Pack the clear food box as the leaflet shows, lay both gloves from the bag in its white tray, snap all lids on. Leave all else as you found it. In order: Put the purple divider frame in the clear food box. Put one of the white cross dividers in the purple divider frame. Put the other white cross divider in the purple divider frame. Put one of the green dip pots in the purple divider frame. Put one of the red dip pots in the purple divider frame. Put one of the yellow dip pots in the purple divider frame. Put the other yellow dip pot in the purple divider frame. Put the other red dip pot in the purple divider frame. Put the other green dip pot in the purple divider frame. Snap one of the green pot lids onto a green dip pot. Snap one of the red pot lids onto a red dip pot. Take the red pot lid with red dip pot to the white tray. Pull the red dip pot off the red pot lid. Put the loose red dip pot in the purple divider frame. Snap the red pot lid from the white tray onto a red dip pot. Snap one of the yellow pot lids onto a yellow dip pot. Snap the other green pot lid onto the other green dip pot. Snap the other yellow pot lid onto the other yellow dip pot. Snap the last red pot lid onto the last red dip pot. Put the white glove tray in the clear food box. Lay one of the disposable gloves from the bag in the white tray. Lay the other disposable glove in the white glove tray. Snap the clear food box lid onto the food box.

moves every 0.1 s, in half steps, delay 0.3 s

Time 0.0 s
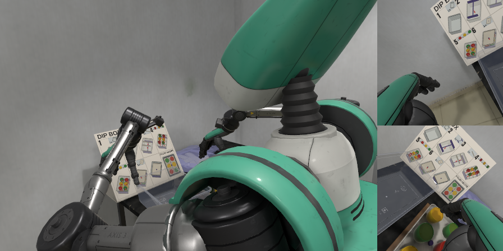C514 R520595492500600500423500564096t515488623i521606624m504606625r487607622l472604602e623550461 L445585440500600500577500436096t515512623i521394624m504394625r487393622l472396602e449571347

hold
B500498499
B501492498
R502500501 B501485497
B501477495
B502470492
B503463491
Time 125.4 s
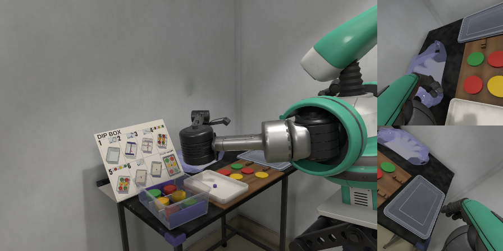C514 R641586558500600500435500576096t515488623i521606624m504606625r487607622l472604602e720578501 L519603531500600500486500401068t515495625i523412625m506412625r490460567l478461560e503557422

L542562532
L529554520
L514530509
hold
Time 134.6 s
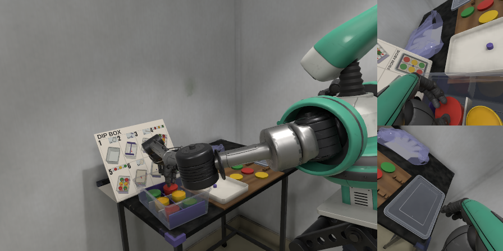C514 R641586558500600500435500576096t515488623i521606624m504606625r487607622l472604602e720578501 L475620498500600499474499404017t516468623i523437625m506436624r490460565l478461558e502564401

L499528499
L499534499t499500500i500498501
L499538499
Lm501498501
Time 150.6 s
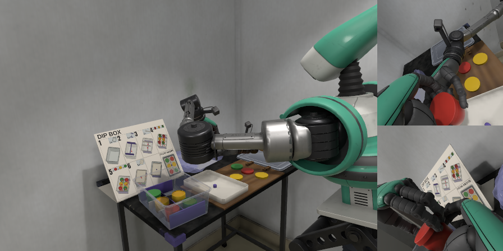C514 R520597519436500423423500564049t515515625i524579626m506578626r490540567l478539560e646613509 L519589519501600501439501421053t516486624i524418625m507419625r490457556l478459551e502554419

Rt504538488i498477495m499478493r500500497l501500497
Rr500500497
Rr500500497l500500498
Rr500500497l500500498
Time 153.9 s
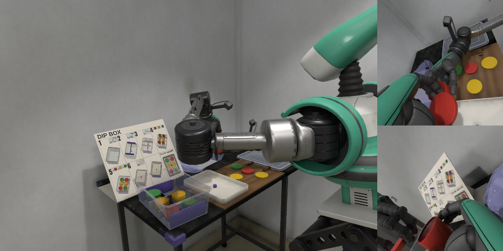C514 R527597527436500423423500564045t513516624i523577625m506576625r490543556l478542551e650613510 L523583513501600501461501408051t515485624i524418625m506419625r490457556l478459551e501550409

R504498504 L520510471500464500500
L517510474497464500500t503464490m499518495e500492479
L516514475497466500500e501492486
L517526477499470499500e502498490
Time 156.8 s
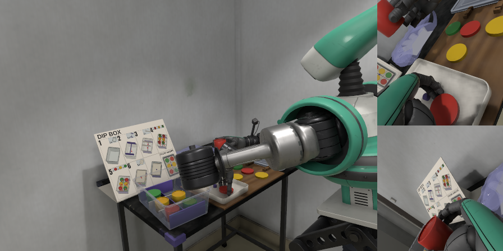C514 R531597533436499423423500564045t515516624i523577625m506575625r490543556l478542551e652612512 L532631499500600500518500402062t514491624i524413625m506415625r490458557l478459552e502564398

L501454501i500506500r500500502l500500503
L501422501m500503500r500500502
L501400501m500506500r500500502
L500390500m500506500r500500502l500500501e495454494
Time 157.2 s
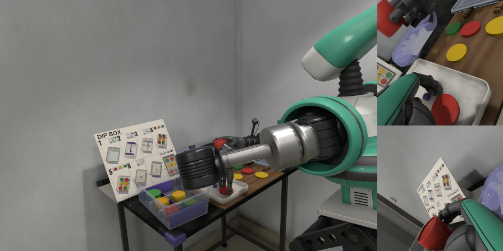C514 R531597533436499423423500564045t515516624i523577625m506575625r490543556l478542551e652612512 L532631499500600500518500402072t515495624i524408625m506407625r490460562l479461557e502563398

L500388500e496452498
L500388500e497458500
L501388501e498462504
L501396507500502500500e499464511
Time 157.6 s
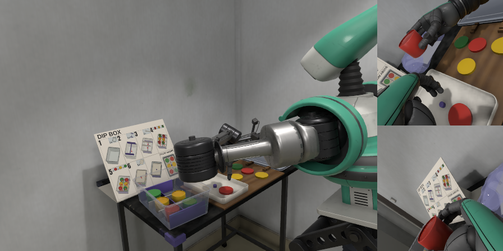C514 R531597533436499423423500564045t515516624i523577625m506575625r490543556l478542551e652612512 L532610499500600500518501402067t515494624i524412625m507411625r490460565l478461559e501556397

L499408520500506500500e499468523
L498434531499516499500
L498464540499530499500
L496484544500536500500
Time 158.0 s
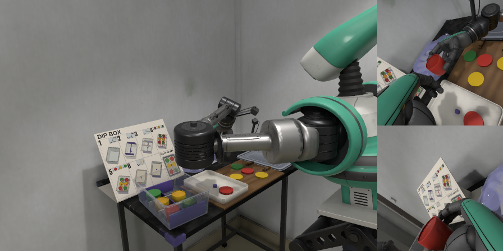C514 R531597533436500423423500564045t515516624i523577625m506575625r490543556l478542551e652612512 L532589499500600501518501402067t515494624i524412625m507412625r490460566l478461559e501547398

L496496549501538499500
L496500552501538499500
L497500554501540501500
L497500554501540501500
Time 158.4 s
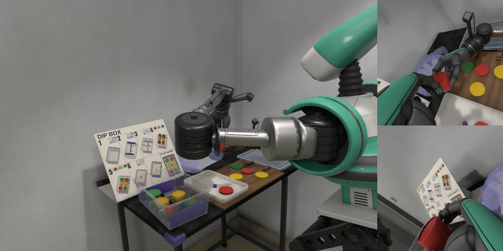C514 R531597533436499423423500564045t515516624i523577625m506575625r490543556l478542551e652612512 L532577507500600500499500400067t515494624i524412625m507412625r490460566l478461559e501545405

L496498552500538500500
L496500552500538500500
L497500554501538499500e519502563
L496500547503532500500
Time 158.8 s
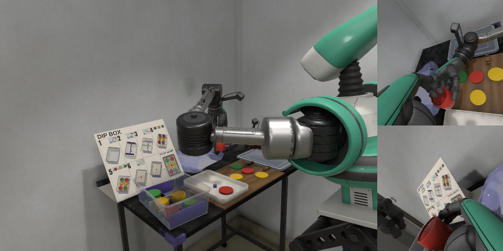C514 R531597533436500423423500564045t515516624i523577625m506575625r490543556l478542551e652612512 L531577519500600500469500405067t515494624i524412625m507412625r490460566l478461559e502547417

L497498535501524501500
L499500520501516501500
L500498508
hold
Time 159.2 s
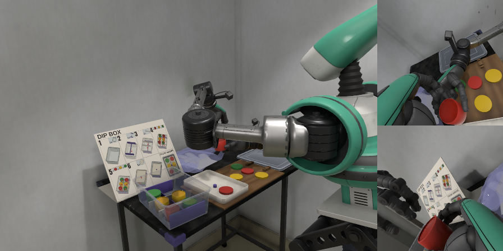C514 R531597533436499423423500564045t515516624i523577625m506575625r490543556l478542551e652612512 L530577530501600500445500416067t515494624i524412625m507412625r490460566l478461559e506548430

L501498499500500500500
hold
L500500500
L500510500
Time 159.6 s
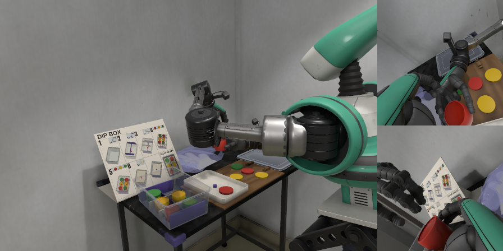C514 R531597533436499423423500564045t515516624i523577625m506575625r490543556l478542551e652612512 L530577533500600500439501421067t515494624i524412625m507412625r490460566l478461559e508548434

L502528496
L502536496499500501500
L500534497
L501530499
L501530499
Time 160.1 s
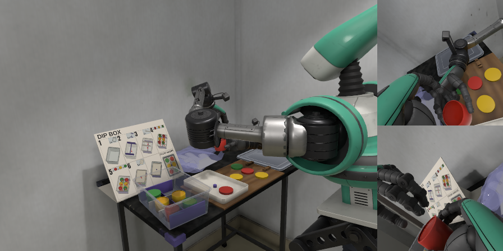C514 R531597533436499423423500564045t515516624i523577625m506575625r490543556l478542551e652612512 L530580532500600500439500421067t515494624i524412625m507412625r490460566l478461559e508549434

L501522499
hold
hold
L500498500
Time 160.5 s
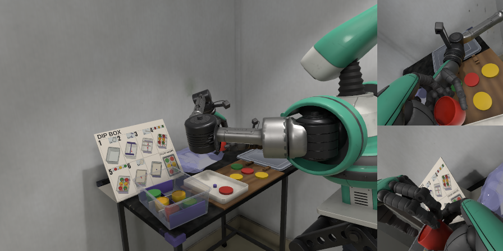C514 R531597533436499423423500564045t515516624i523577625m506575625r490543556l478542551e652612512 L530587532500600499439500421067t515494624i524412625m507412625r490460566l478461559e507553433

hold
hold
hold
Rt506540487i498480496m500479493 L500498500
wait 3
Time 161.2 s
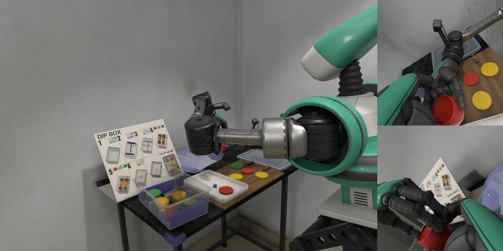C514 R531597533436499423423500564045t515516624i523577625m506575625r490543556l478542551e652612512 L530588532500600500439500421067t515494624i524412625m507412625r490460566l478461559e507553433

Lt500493500i500506500m500506500
Lt500488500i500511500m500511500
Rt502540487m499480493 Lt500487500i500512500m500512500
Lt500498500i500501500m500501500
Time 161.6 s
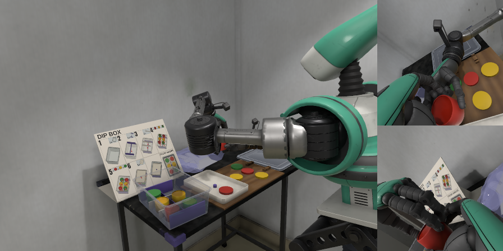C514 R531597533436499423423500564045t517516625i523577625m507575625r490543556l478542551e652612512 L530588532500600500439500421067t515494624i524412625m507412625r490460566l478461559e507553433

Lt500496500i499500500m500501500r500500499l501500499
Lt500490499i499503500m500503499r500500497l501500497
Lt500488498i499506499m500505498
Lt501486498i500509499m499509498r500500497l501500497
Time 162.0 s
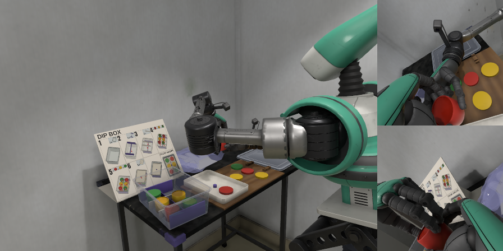C514 R531597533437500423423500563045t517516625i523577625m506575625r490543556l478542551e652612512 L530588532500600500439500421049t515485624i524421626m507420625r490460566l478461559e507553433

Lr500500497l501499498
Ll501499498
Rt501540487 Li499508499m500508499r500500497l500500498
Ll500500498
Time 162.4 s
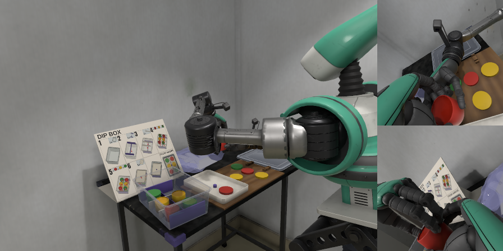C514 R531597533436499423423500564045t517516625i523577625m506575625r490543556l478542551e652612512 L530588532500600500439500421047t515483624i524421625m506420625r490460562l479461556e507553433

Lr500499497l500500498
Rt501521496i500489498m500489497
Rt501500500i500500501m500499500
Rt501499500i500501500m500501500 L500498500r499499499l500499499
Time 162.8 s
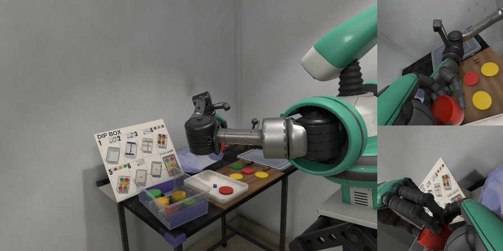C514 R531597533437499423423500563045t516516624i523577625m506575625r490543556l478542551e652612512 L530588532500600500439500421047t515483624i524422625m506421625r490460559l479460553e507553433

Rt500499500i499502500m500501500
Rt500499500i500502500m500502500
Rt500498500i500502500m500502500 Lt500486498r500499499l500499499
Rt499493500i500507500m500508500r500499504l501498502
Rt499492500i500509500m500509500l500499503
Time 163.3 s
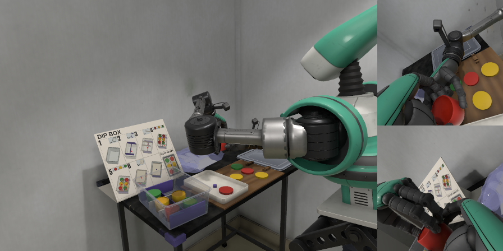C514 R531597533436499423423500564051t517513625i523580626m506577626r490543556l478542551e652612512 L530588532500600500439500421047t516483624i524422625m506421625r490458557l479459552e507553433

Rt499495500i500506500r500497504l501498506
Ri501501500r500499505l500499504
Rr500499505l500500502
Rt500501500r500500504l500500502
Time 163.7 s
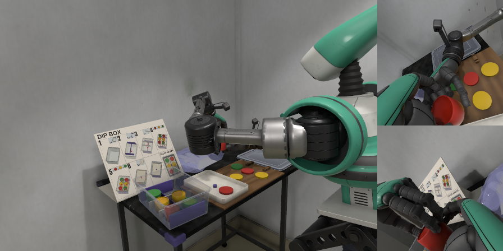C514 R531597533436499423423500564066t516506625i523588626m506586626r490542559l478541553e652612512 L530588532500600500439500421047t515484624i524422625m506421625r490458556l478458551e507553433

hold
hold
R516494518r500500501l501500501
R531490537
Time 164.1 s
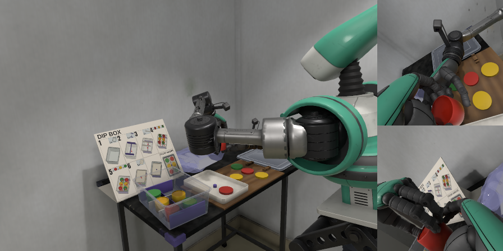C514 R531597533436499423423500564067t515506625i524588626m506587626r490540565l478540558e652612512 L530588532500600500439500421047t515484624i524422625m506421625r490458556l478458551e507553433

R540488548
R541488549l500499501 L497498497
R540488550 L478502485500496500500
R540486550 L456506469500492500500e485498462
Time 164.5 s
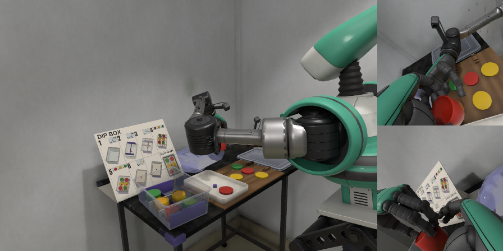C514 R535596538436499423423500564066t515506625i524588626m506587626r490540566l479540559e654612513 L530588532500600500439500421047t515484624i524422625m506421625r490458556l478458551e507553433

R540486550 L434510457500486500500e482502449
R538486549501500499500 L421512447500484500500e481504439
R536488546 L417514443500484500500e484506437
R531492537 L415512444500484500500e488504441
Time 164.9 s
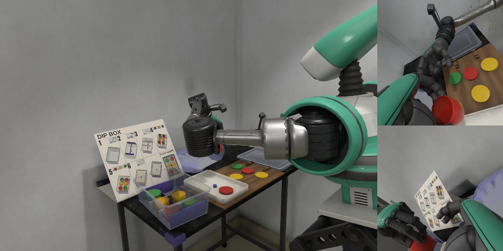C514 R544593549436499423423500564066t515506625i524588626m506587626r490540566l478539560e657609516 L524589528500600500442500418047t515484624i524422625m506421625r490458556l478458551e506553429

R519494521 L417512446500482500500e492506443
L415514444500482500500e493504447
R500498500 L415514444500484500500e496500453
L415514444500484500500
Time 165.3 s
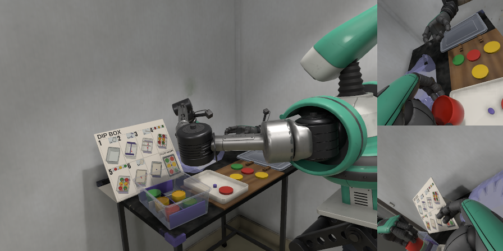C514 R552591558436500423423500564066t515506625i524588626m506587626r490540566l478539560e660607520 L505592517500600500453500412047t515484624i524422625m506421625r490458556l478458551e502554416

L418512447500482500500
L422512449500482500500
L439510458499488501500
L456506469499492501500
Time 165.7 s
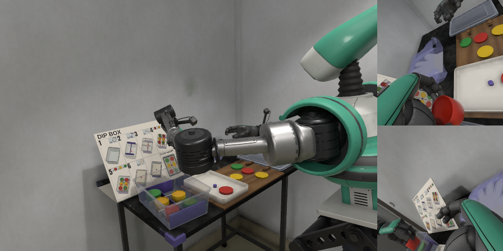C514 R552591558436500423423500564066t515506625i524588626m506587626r490540566l478539560e660606520 L487595505500600500465501406047t515484624i524422625m506421625r490458556l478458551e501555405

L477502486
hold
hold
hold
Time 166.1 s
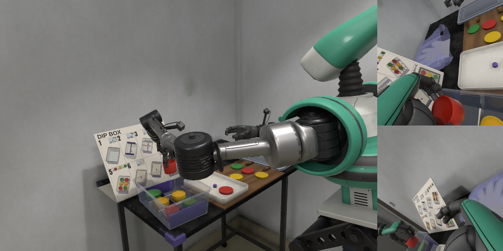C514 R552591558436500423423500564066t515506625i524588626m506587626r490540566l478539560e660607520 L475597497500600500473500404047t515484624i524422625m506421625r490458556l478458551e501556400

L502526496500498500500
L505554493
L503574492
L502578496e503520497
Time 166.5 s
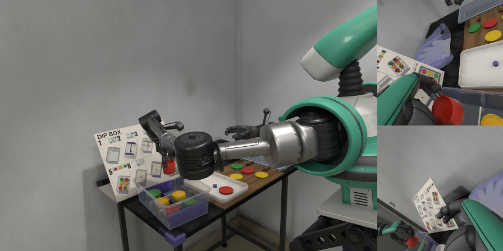C514 R552591558436500423423500564066t515506625i524588626m506587626r490540566l478539560e660607520 L474598497500600500473500404047t515484624i524422625m506421625r490458556l478458551e501556400

L500576500e503518503
L501564501
L503548500
L501530499
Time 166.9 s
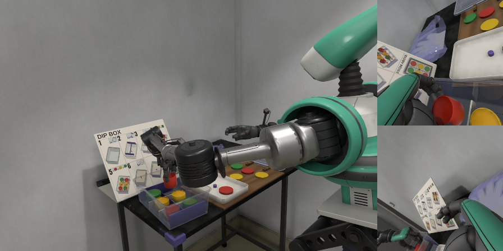C514 R552591558436500423423500564066t515506625i524588626m506587626r490540566l478539560e660606520 L475614496500600500474500403047t515484624i524422625m506421625r490458556l478458551e501561399

L501514499
L500504500
hold
L500498500
